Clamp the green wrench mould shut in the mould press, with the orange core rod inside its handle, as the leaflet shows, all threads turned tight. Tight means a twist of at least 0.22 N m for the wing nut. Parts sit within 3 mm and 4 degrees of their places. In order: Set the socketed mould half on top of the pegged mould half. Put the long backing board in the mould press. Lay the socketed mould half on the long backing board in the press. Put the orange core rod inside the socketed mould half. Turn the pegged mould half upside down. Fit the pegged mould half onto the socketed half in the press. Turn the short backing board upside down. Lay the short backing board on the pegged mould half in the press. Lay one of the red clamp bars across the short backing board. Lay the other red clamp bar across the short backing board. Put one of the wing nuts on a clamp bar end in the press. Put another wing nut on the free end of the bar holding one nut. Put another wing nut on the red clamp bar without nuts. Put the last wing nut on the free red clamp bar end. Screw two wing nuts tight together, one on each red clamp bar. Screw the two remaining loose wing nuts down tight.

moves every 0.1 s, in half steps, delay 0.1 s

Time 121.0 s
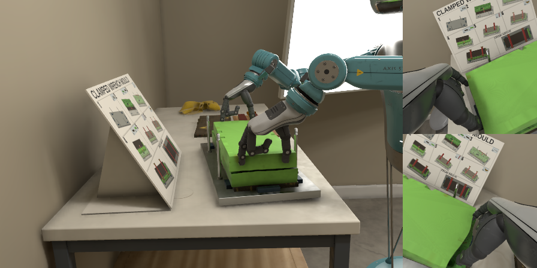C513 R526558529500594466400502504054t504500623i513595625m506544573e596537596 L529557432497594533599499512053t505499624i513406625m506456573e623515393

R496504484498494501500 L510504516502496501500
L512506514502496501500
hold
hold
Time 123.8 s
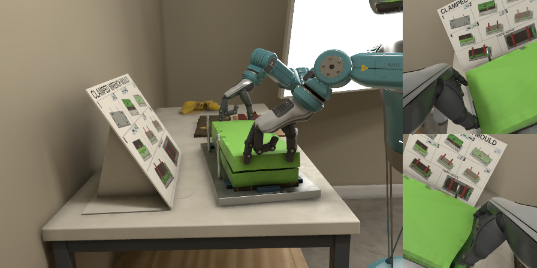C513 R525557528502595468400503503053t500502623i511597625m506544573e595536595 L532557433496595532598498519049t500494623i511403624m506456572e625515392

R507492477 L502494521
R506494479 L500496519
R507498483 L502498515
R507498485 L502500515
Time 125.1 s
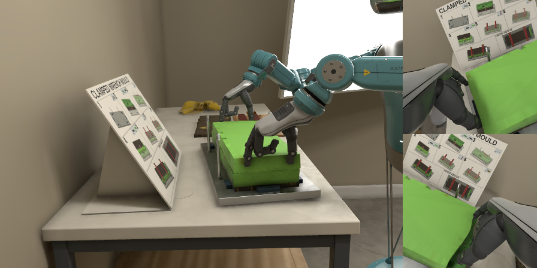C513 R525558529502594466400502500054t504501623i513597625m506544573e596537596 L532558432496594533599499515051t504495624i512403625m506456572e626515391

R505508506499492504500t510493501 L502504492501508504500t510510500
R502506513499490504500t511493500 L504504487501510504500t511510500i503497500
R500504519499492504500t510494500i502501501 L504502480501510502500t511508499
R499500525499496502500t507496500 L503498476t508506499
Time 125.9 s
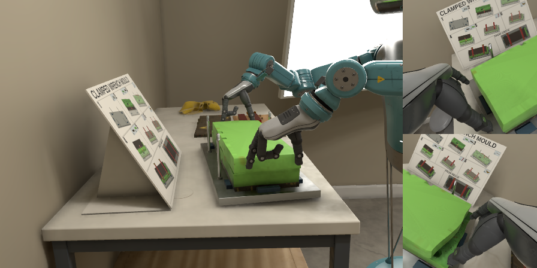C513 R525559535502594465400499492061t517494625i515595627m506544574e598538603 L533558426496594534600501508063t517507624i515401625m506456574e629516390

hold
R500456500 L500456500
R500420500 L500420500
R502436501 L500436500
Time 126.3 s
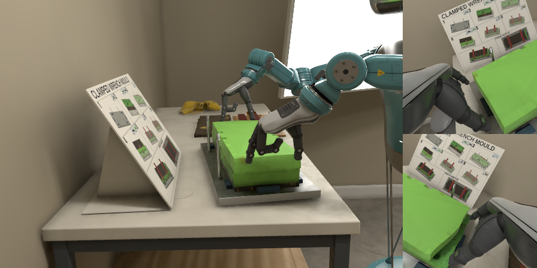C513 R525552535501594465400499492060t516494624i515594627m506544574e597537602 L533552426496594534600502508062t516506624i515401625m506456574e629515390

hold
hold
hold
hold
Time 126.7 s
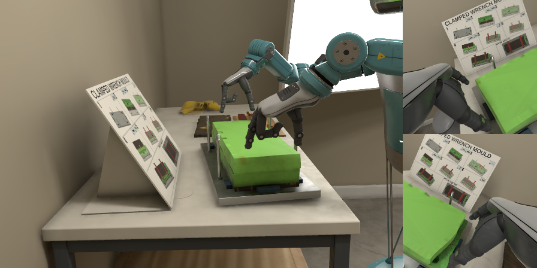C513 R525548535502594466400499492060t516494624i515594627m506544574e596532602 L533547426496594534600501508062t516506624i515401625m506456574e628514390

Re498478514
Re499458525 L500500500e502494499
Re501450525
R500498500e502448521
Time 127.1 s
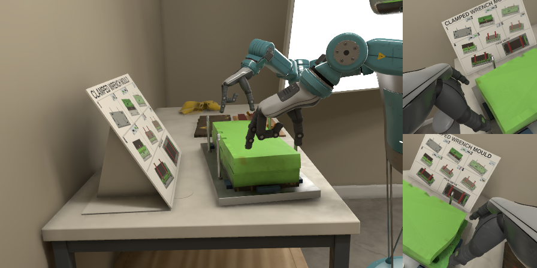C513 R525548535502594466400499492060t516494624i515594627m506544574e596528604 L533547426496594534600501508062t516506624i515401625m506456574e628514390

Re503448518
Re502450513
Re505448512
Re504456507
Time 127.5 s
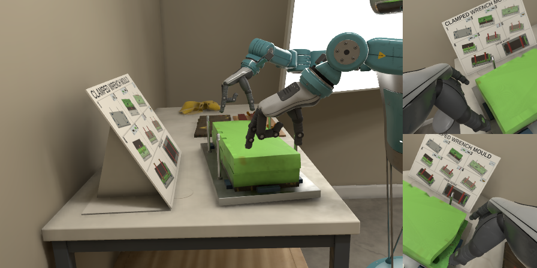C513 R525547535502594466400499492060t516494624i515594627m506544574e596517608 L533547426496594534600501508062t516506624i515401625m506456574e629513390

hold
hold
hold
B504499500
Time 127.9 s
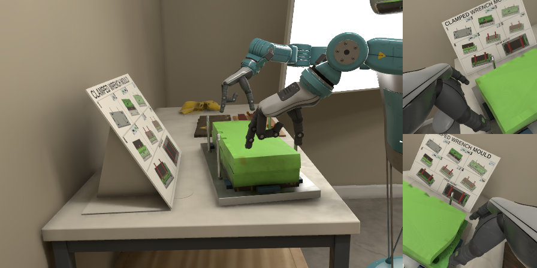C513 R525547535502594465400499492060t516494624i515594627m506544574e597511609 L533547426496594534600501508062t516506624i515401625m506456574e628513390

B514497500
B527494500
B540491500
B550488500
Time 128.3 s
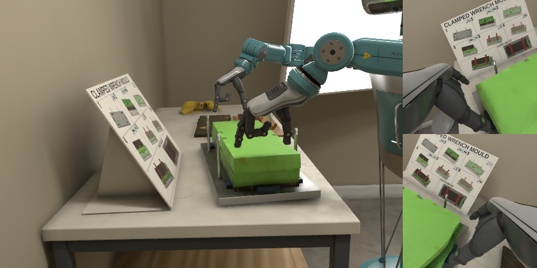C513 R518547537501594466400499492060t516494624i515594627m506544574e591511611 L525547428496594534600502508062t516506624i515401625m506456574e623513392

B555487500
B556487500
B553488500
B545489500
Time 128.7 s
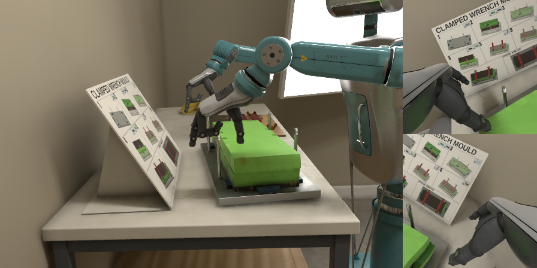C513 R493547545502594465400499492060t516494624i515594627m506544574e568512618 L501547436496594534600501508062t516506624i515401625m506456574e599513399

B535491500
B522495500
B509498500
hold
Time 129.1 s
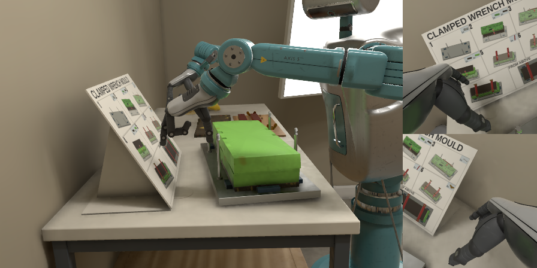C513 R479548550502594465400499492060t516494624i515594627m506544574e552512623 L487547440496594534600501508062t516506624i515401625m506456574e583513405

hold
hold
hold
hold
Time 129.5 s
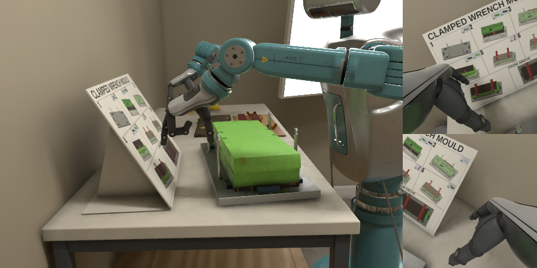C513 R480547549502594465400499492060t516494624i515594627m506544574e552511623 L488547440496594534600501508062t516506624i515401625m506456574e583513405

hold
R501474502t500505500i500503498 L499474502t499494500i500505500
R504450507 L502452507
R513450533501500498500 L511452533499502496500t499497500i500502500
R523466561500502494500t500502500i500504498 L517466562500502494500t500498500i500501500m500500499
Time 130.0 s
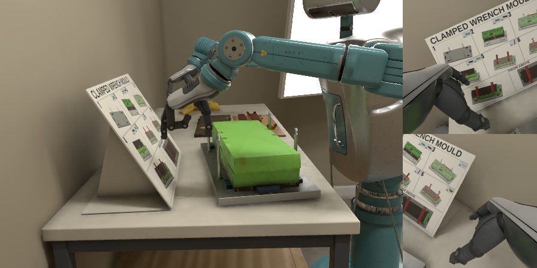C513 R480542550502594465400499492056t516498625i515594627m506544574e552509624 L488542441496594534600501508055t515501624i515406626m506456574e583512405

R530482585499504489500i500504498 L520480584500502492500m500500501
R536490593499502489500i500505498e541494569 L526490594501504490500m500500501
R539496598501502490500i500507498m500500499 L528496601499504489500m500500501
R540500600502502488500m500499500 L527498602500504487500e459482525
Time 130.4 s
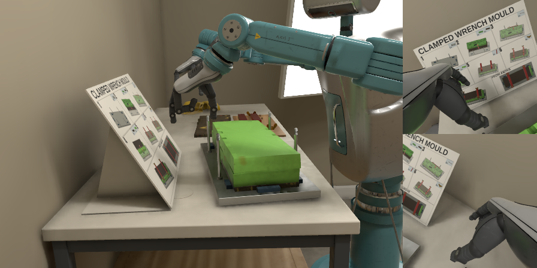C513 R487537566506593465400505494054t516500625i515593627m506544574e559508636 L493537457502594534600495506054t515500624i515406626m506456575e578510407

R540502602500504487500i500503498m500499500 L527500602500504487500e458482527
R540502602500504487500i500502499m500500501 L528500601501502490500e457482531
R540502600500502487500i500502499m500501500 L528500601501502490500e453484536
R540500600502502488500i500504498 L528500601502504488500e449480545
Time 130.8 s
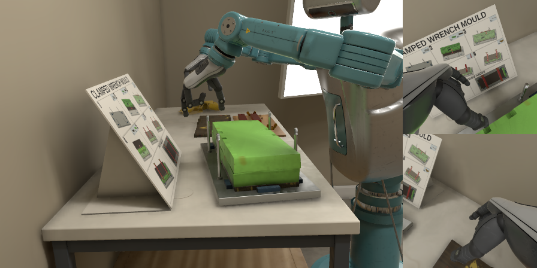C513 R496537588513593465401513497054t516500625i515594627m506543574e570509650 L499537479511593534599487504053t515500624i515406626m506456575e569506413

R540500600502502488500 L527502602500504487500e447480551
R538500600500504487500i500508498 L527500602499504489500e448482555
R538500600500504487500m500500499 L527498602501504490500e451482558
R540502600501502490500 L527500602501504490500e453480563
